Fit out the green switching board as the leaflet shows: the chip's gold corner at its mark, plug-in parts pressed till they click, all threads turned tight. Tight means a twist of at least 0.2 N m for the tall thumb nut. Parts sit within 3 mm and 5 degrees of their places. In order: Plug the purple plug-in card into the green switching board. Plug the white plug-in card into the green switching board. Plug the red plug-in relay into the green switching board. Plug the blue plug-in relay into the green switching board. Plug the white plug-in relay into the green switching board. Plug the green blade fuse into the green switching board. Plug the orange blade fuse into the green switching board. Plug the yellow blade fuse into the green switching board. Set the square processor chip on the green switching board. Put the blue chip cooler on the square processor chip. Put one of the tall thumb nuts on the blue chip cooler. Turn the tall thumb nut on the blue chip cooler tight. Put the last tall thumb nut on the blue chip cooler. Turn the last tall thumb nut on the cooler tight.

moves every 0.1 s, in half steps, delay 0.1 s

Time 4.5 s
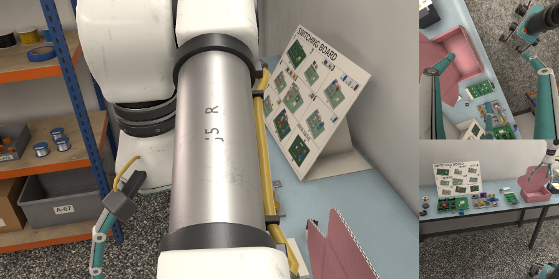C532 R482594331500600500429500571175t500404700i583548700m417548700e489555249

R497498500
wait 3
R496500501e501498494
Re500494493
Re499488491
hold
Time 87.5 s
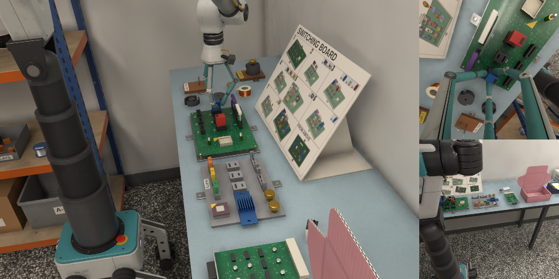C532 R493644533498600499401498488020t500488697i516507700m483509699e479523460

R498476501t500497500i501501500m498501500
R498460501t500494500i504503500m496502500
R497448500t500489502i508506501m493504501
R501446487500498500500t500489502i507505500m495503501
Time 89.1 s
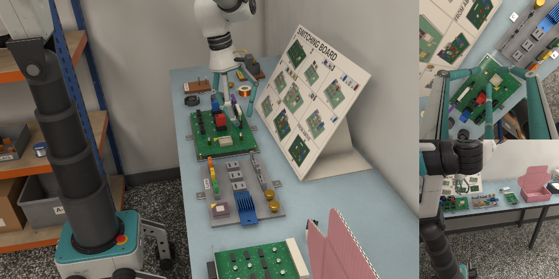C532 R509631483518598494406515468044t500471699i525515700m476514700e470510420

R535498368487478478500e440516400
R535498368485478479500e436512408
R534500367485478479500
R535498368485478479500
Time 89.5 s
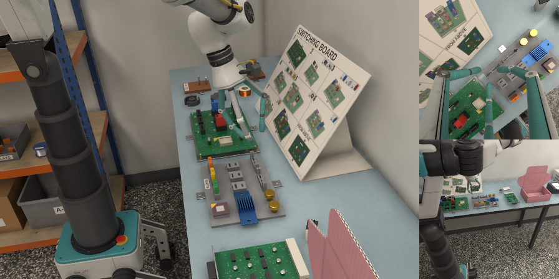C532 R515631460531595490414523455044t500471699i525515700m476514700e460512404

R535498368485480479500
R534500367483480480500
R534500367483480480500
R534500367483482480500
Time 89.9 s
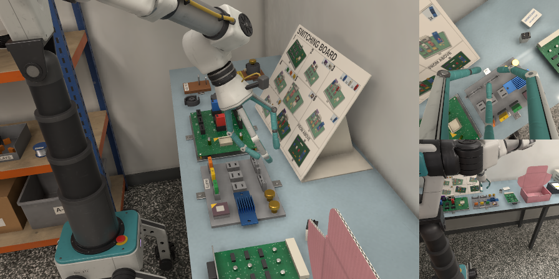C532 R522631438543590487423529443044t500471699i525515700m476514700e450512391

R535502368485484481500
R533510369484486484500
R535522371486488488500e445536463
R531538383489490488500e464536476
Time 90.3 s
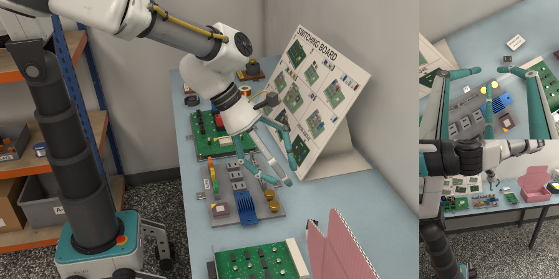C532 R529632415553584484432530434044t500471699i525515700m476514700e439513383

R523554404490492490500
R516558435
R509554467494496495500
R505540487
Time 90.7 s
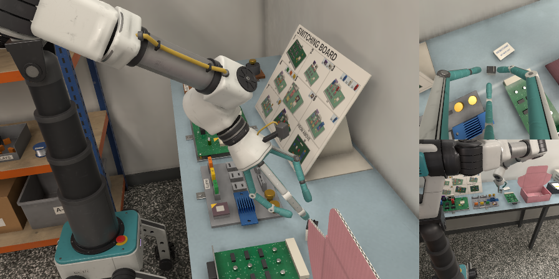C532 R534642399557580483436530429044t500471699i525515700m476514700e436520381

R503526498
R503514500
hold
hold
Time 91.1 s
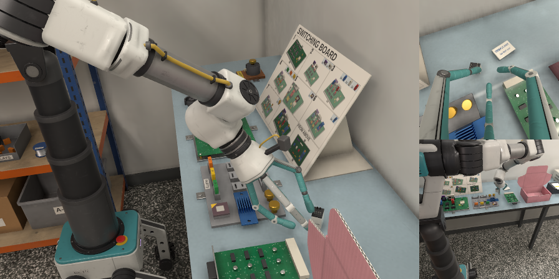C532 R535646399558579482437530428044t500471699i525515700m476514700e438522382

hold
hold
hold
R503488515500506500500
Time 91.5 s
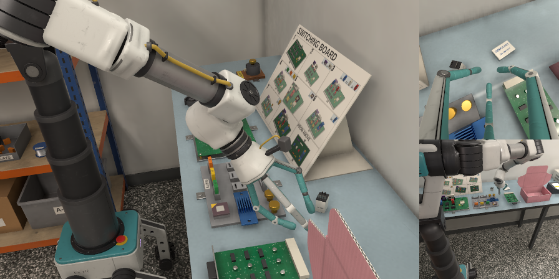C532 R535646398558579482437530428044t500471699i525515700m476514700e438522382

R509480530500512500500
R522478560500516500500
R531482583500518500500
R537490596500518500500e569512561
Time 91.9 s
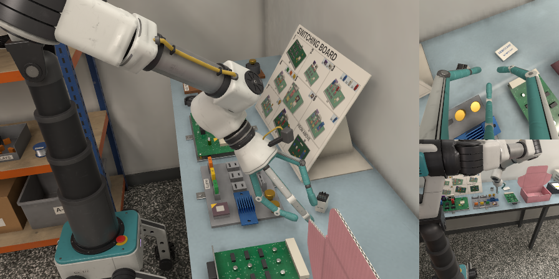C532 R538643406557580478432530433044t500471699i525515700m476514700e443523386

R537496596500518500500
R529504577500518500500
R520510557499518498500
R513512530499514498500
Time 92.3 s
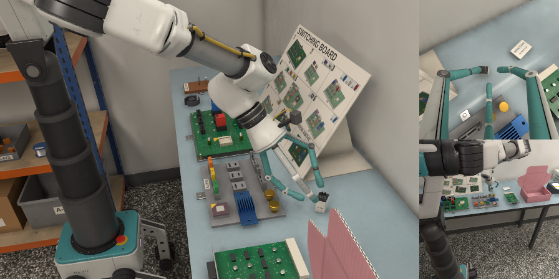C532 R543644418554580473426530440044t500471699i525515700m476514700e451524394

R509510513
R504506502
R500502500
hold
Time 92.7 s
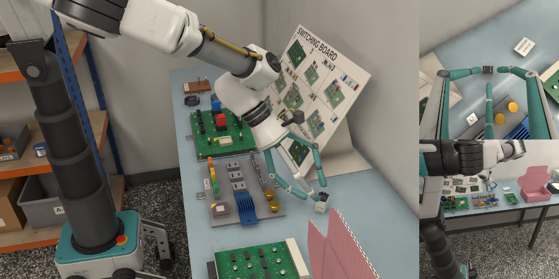C532 R545646420553579470423530443044t500471699i525515700m476514700e455527399

hold
R501502502
R503506500
R506510501
R507512500
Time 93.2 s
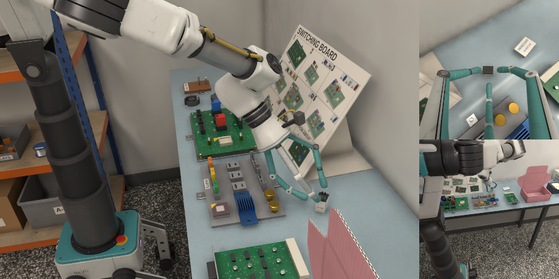C532 R545647420553579470423530443044t500471699i525515700m476514700e456528399

R509512499
R508510497t500502500i498498500m503499500
R505506497t500504500i496497500m504498500
R502504499t500504500i496497500m504498500
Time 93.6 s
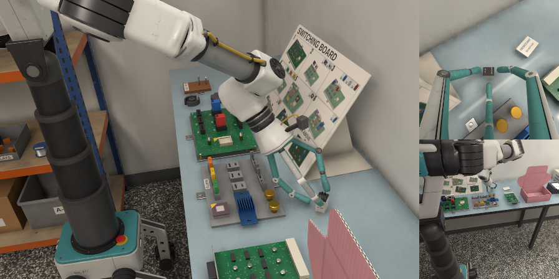C532 R547649419553579470423530443043t500472699i524514699m476514700e457529401

Rt500504500i496498500m504497500
Rt500504500i496498500m504497500
Rt500504500i496498500m504498500
Rt500499500i500499500m504498500
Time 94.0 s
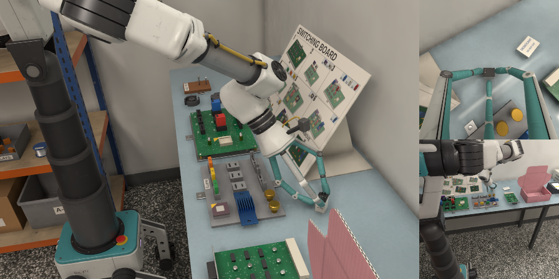C532 R548650419553579470423530443031t500477699i519511700m482510699e457530401

Rm504498500
Rm504498500
Rm504498500
Rm504498500
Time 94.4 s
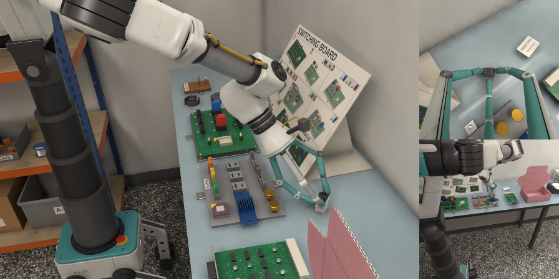C532 R548650419553579470423530443028t500476699i520511700m487508699e457530402

Rm504497500
Rm504497500
Ri499500500m505497500
Rm505497500
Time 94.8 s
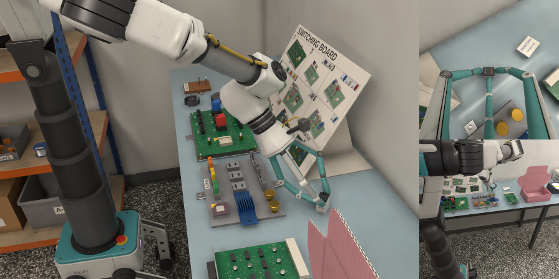C532 R548650419553579470423530443025t500476699i520511700m491505700e457530402

Rm505497500
Rt500503499i495498498m504498498
Rt500506499i492496498m506497497
Rt500505499i494496498m504498497
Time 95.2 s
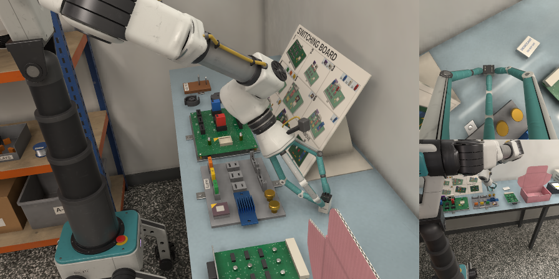C532 R548650419553579470423530443021t500476699i519511700m496502700e457530402

Rt500505499i494495498m504498498
Rt500506499i493494498m505497498
Rt500506498
Ri493493497
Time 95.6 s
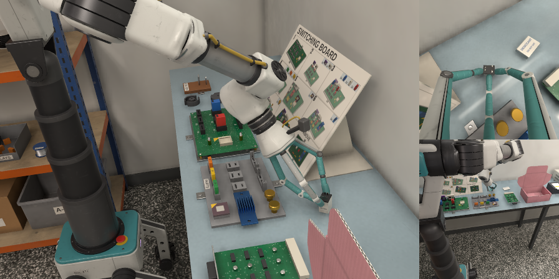C532 R548650419553579470423530443017t500478699i517511699m497501698e457530402

R497494502
R497480502i492493497
R497466502t500506498m505498498
R497456502498498501500t500507498i492492497
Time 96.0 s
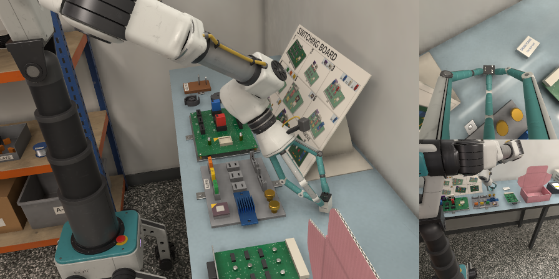C532 R548649419553579470423530443017t500478699i517511699m498501698e457529401

R495454503497496502500
R492458510492492506500m506497498e503472498
R484464516484488509500i492491497e508472504
R476470524478480513500t500507498
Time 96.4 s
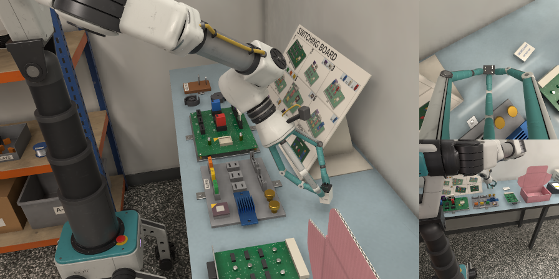C532 R547643419553579470424529441017t500478698i517510699m498501698e456526399

R467474533471474518500t500508498i491491496
R459478543464468522500i490491496
R454484549459464529500
R449490553452456536500m506497497
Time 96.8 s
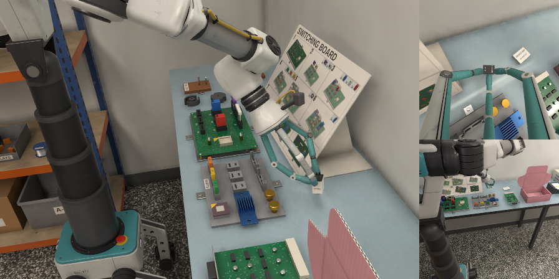C532 R543639423550579465431512428016t500478698i517510699m498501698e458521402

R448492555446452542500
R447494557443448547500i490490496e540504565
R445496558443446552500e539510570
R444498556446446555500
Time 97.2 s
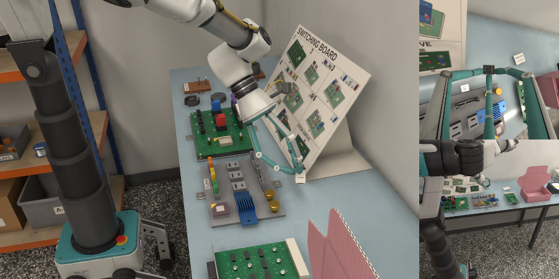C532 R534637431543578455454476415016t500478698i517510699m499501698e465519411

R446498555446446559500e535516575
R446500555447446561500e530522572
R447498557451446563500t500509498m504497498
R448498555454448566500
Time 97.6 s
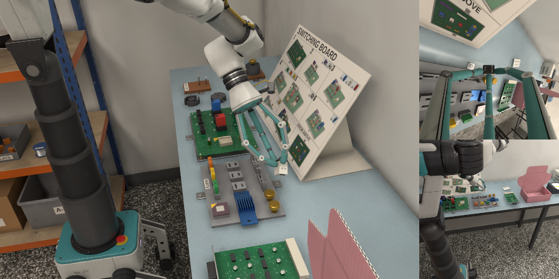C532 R525638440534575443494441419016t500478698i517510699m499501698e471521423

R448498555455448568500
R447500557459450570500e517532573
R447500557462454571500e512538570
R447500554466458567500
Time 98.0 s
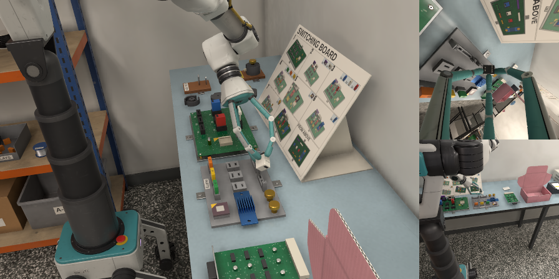C532 R516637448525570433541430442016t500478699i517510699m498500698e475524437

R448500551470462562500
R453500548474468554500
R456502545480474548500
R463506538483480539500
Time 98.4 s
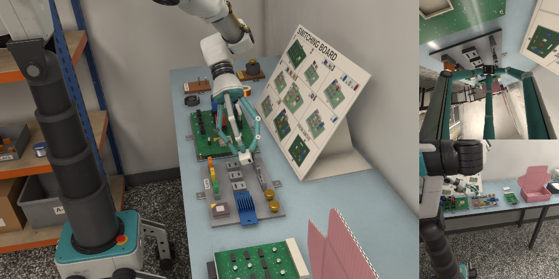C532 R507637456516565426575443467016t500478699i517510699m498500698e477529448

R468508532487484531500
R476512522492488523500i489489495m504498498
R483516514
R490522507497496507500
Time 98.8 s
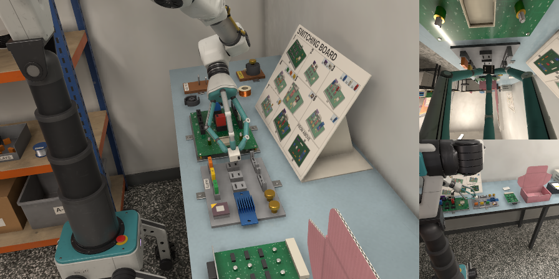C532 R502639462511561422589459480016t500478699i517510699m498501698e477533456

R495526503
R498524504
R498520504
hold
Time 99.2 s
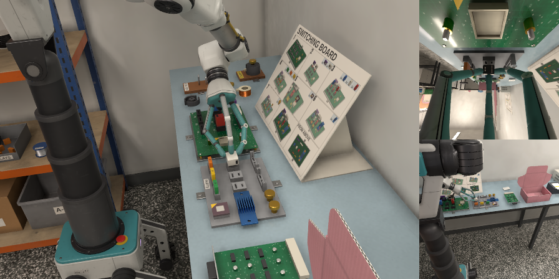C532 R501643462511561421590460481016t500478699i517510699m498501698e476536458

hold
hold
hold
R498500501503500500500
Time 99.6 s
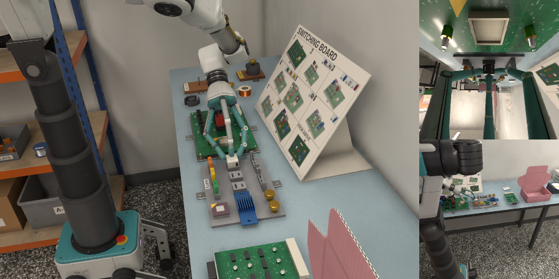C532 R501645462511561421590460481016t500478699i517510699m498501698e476537459

hold
R497502500506500501500
hold
hold
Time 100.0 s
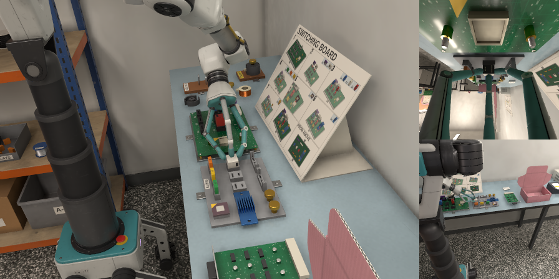C532 R501645462511562422590461481016t500478699i517510699m498501698e476537458

R498500501
hold
hold
Rt500505499i495495498m502499500
R498498501t500501500i500500501m501500500
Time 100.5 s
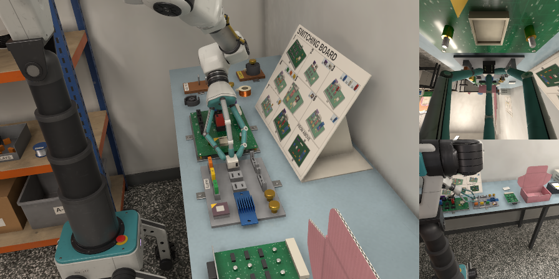C532 R501645462510563423590461480017t500478699i517510699m498501697e476536457

Rt500499500i501500500m499500500
Rt500498500i501500500m498501500
Rt500498500i501500499m497501500
R497494502t500501500i499499499m499500500
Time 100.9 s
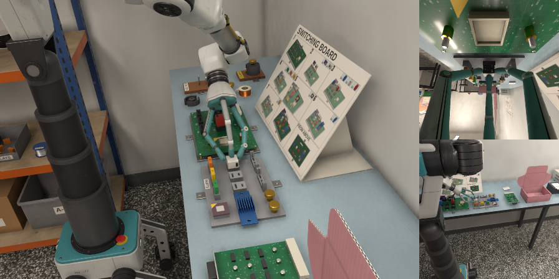C532 R501645462510563423590461480020t500476699i519511700m497501698e476536457

R497484509t500496500i504502500m495503500
R496472515t500492500i506504500m487508501
R495464518m482511501
R496462515502500499500t500498500i502501500m486508501
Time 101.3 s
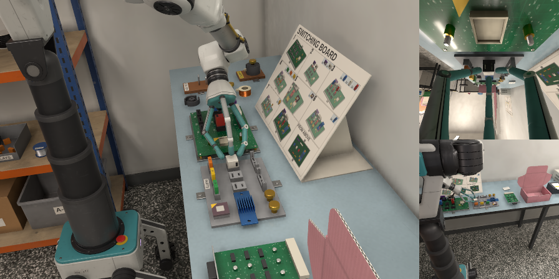C532 R501644463510563423590461480031t500471699i523513699m490505698e476535457

R497470507506502498500t500502501
R499480498514506495500t500503500
R499486491524510493500t500503500
R500488486533516492500
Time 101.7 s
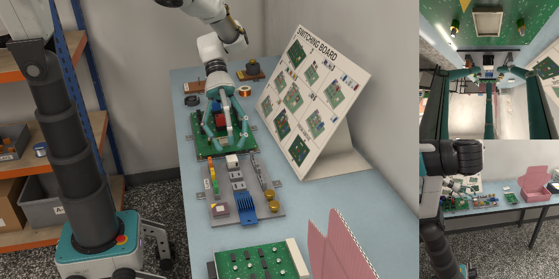C532 R501639464510567426589461477044t500471699i525514699m477513699e477530452

R502488482545520488500
R500488478555526488500
R500488476564534487500
R501488473572540489500
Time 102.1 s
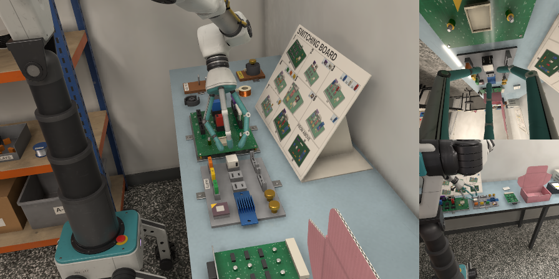C532 R501639463508580441584463460043t500472699i525514699m476513699e475526437

R501490470576544493500
R503490469578546497500
R504492468579548501500
R504494468578550507500
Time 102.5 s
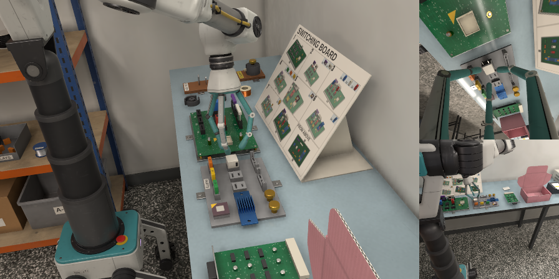C532 R501639460502597478569482430043t500472699i525514699m476513699e463523408

R506496467577550512500
R506500467576548518500
R506502467573546520500
R505504469569544522500
